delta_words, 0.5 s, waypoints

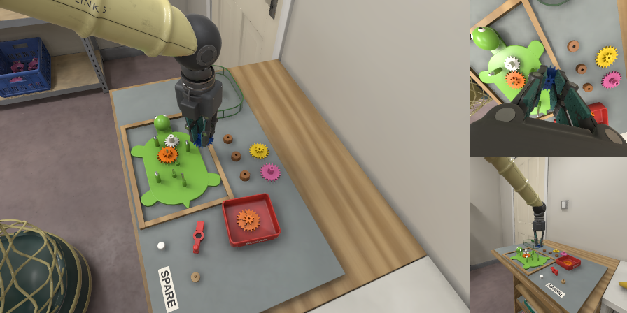R -47 490 419, 1 100 1, 92 -1 -39, 17. Camera 594, 5 81 58, 100 -6 0

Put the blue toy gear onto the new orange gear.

R left 61 down 16 near 40 cw 4 tipleft 1 close 4
